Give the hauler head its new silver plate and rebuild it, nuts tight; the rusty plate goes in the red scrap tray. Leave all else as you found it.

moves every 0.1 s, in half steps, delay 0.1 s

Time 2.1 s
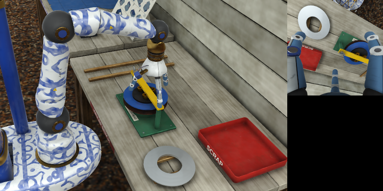C537 R520688509500600500468500595142t500418647i571541647m429541647e446611478

hold
B500503501
B500510503
B500519505
B500528507
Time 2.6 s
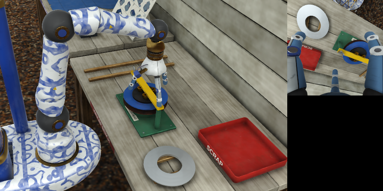C537 R518688513499600500467500594142t500418647i571541647m429541647e445611482

B500537509
B500543511
B500548513
B500550514
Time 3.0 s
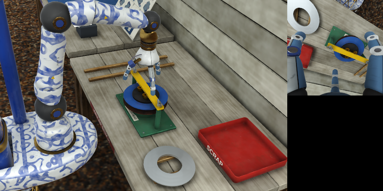C537 R512688530499600500465500594142t500418647i571541647m429541647e441611494

B500550514
B500548513
B500545512
B500539510
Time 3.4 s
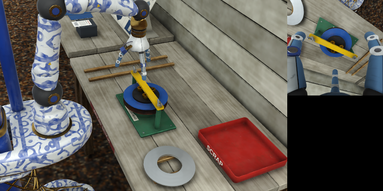C537 R502688556500600500461500592142t500418647i571541647m429541647e431611519

B501532508
B501523506
B500513504
hold
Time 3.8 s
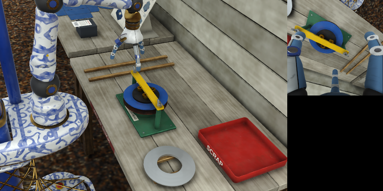C537 R497688567500600499459500591142t500418647i571541647m429541647e427611528

hold
hold
hold
hold
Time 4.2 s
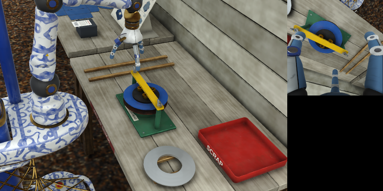C537 R497688567500600500459500591142t500418647i571541647m429541647e427611529

hold
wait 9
R502510514500544500500t500504500i496498500m504498500
R504520528500586500500t500510500i492495500m508495500
R506524536500606500500t500512500i490494500m510494500
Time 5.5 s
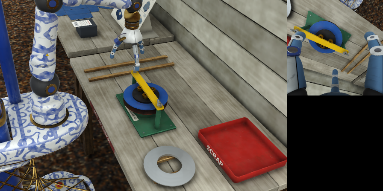C537 R497689568500600500470500595142t500419647i570540647m430540647e427611530

R506524534500606500500t500510500i491495500m509495500
R506524534500606500500t500507500i491495500m509495500
R506524536500608500500t500505500i491495500m509495500
R506524536501608498500t500505500i491495500m509495500
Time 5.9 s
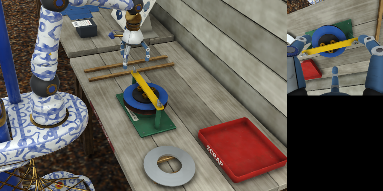C537 R498694575499600499545501590117t500433647i557533647m443533647e431612535

R505524533501606498500t500506500i491495500m509495500
R505524533502606501500t500507500i491495500m509495500
R506524534502606501500t500508500i490494500m510494500
R506524534500606500500t500508500i490494500m510494500
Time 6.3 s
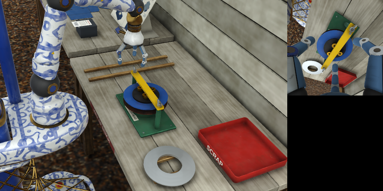C537 R499699583499600499595501532095t500440647i546527647m454527647e435614540

R506524534501606498500t500508500i490494500m510494500
R506524534501606498500t500508500i490494500m510494500
R506524534500606500500t500508500i495497500m505497500e504514539
R504524535500606500500t500512499i495497499m505497499
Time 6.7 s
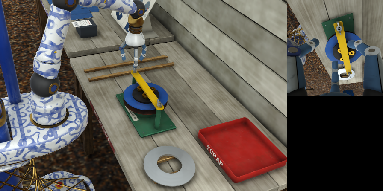C537 R501704590499600500590501456070t500451647i534520647m465520647e437617547

R504524535500606500500t500512499
R506522534501604498500t500505499i491495498m509495498
R506520529501594498500t500518495i474485489m526485489
R502512519500558500500t500503501i501500501m499501501
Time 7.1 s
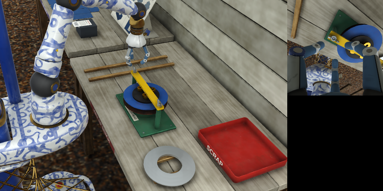C537 R502710597499600500534500406052t500463646i529517646m471516646e438620556

R500504504500522500500m492505503
hold
hold
R495512469500498500500t500499500
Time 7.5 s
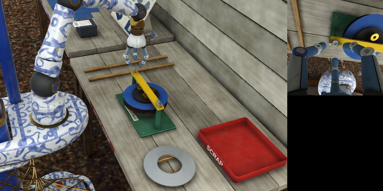C537 R502711600499600500507500400048t500467647i527515647m473516646e438622558

R490524440500496500500i501501500
R490530436
R493534453500498500500
R496536474
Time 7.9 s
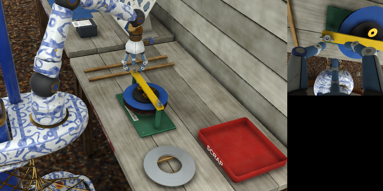C537 R501715590499600500509500400051t500466647i529517647m471517647e437619554

R501530489
R506518496
R511506494
R513500495
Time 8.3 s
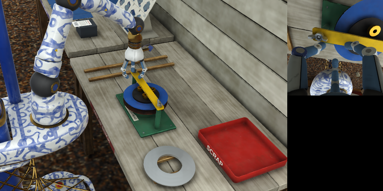C537 R501722587499600500510500400052t500466647i530517647m471517647e439620554

R512500497
R509500500
R511498501
R513498501
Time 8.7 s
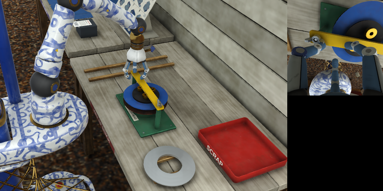C537 R503722586499600500510500400052t500466647i530517647m471517647e440620555

R514500504
R516500508
R516500512
R514500517t500499500
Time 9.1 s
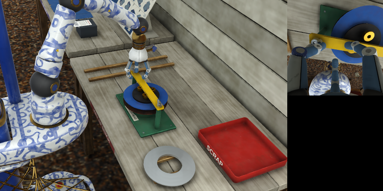C537 R506722587499600500510500400051t500467647i530517647m471517647e441621556

R511500523
R504500530
R495500535t500497500
R477500531t500496501
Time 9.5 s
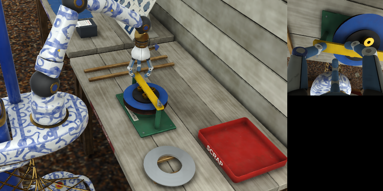C537 R508722591499600500510500400050t500469646i530517647m471517647e443623559

R463500523t500495501
R455500501t500495501
R458498481
R476498462
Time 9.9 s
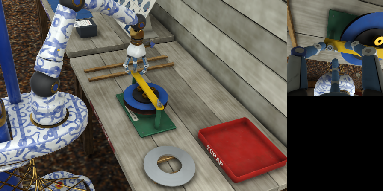C537 R502722596499600500509500400053t500464647i530517647m471517647e439622559

R497498454t500501500
R518500460t500503500
R537500473t500505499
R545500494t500506499
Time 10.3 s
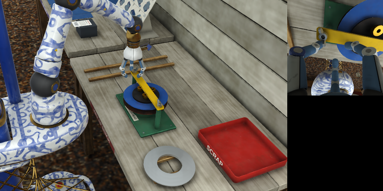C537 R500721588499600500510500400055t500460648i530517647m471517647e438619554

R548500516t500506499
R530500536t500502500
R507500547
R483500543
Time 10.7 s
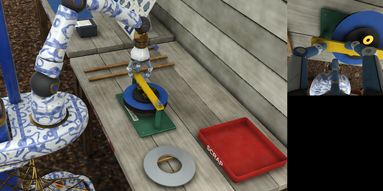C537 R507721590499600500510500400049t500470646i530517647m471517647e443623558

R465500528t500496501
R455500506t500495501
R456498486t500495501
R471498467t500497500
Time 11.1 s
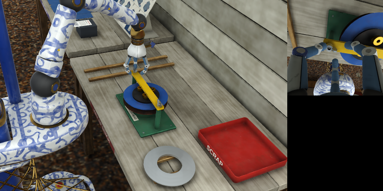C537 R502721596499600500509500400051t500467647i530517647m471517647e440622559

R492498455
R515500458
R534498469t500504499
R544498491t500506499
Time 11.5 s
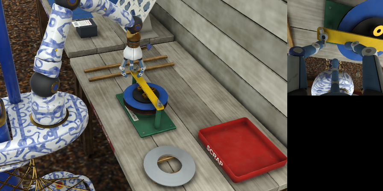C537 R499721588499600500510500400055t500461647i530517647m471517647e437619554

R549500514t500506499
R532500535t500503500
R510500544
R487500542t500497501
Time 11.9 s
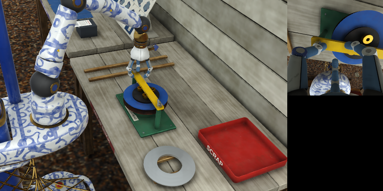C537 R508721591499600500510500400049t500470646i530517647m471517647e443623559

R468500531t500495502
R456500510t500494502
R455500488t500494501
R469500468
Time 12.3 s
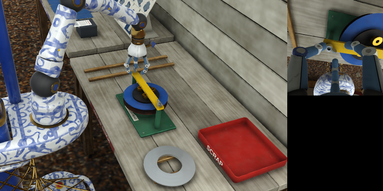C537 R503721596499600500509500400051t500467647i530517647m471517647e440622559

R487498457
R513498458t500502500
R530498468t500504499
R543500489t500506499
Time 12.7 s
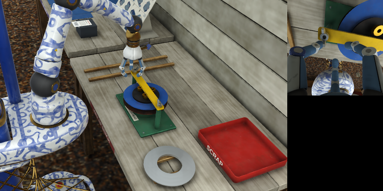C537 R500721588499600500510500400055t500461648i530517647m471517647e438619554

R549500509t500506499
R537500530t500504499
R516500542
R491500544
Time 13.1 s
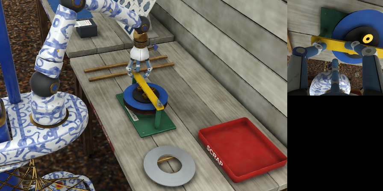C537 R507721589499600500510500400049t500469646i530517647m471517647e442622557

R471500535t500496501
R458500514
R454498494t500495502
R464498483t500496501
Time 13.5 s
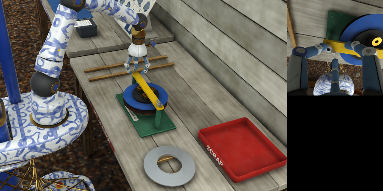C537 R503721596499600500509500400050t500468646i530517647m471517647e440622559

R481500480
R494500484
R499500488t500502500
R499500493t500503499
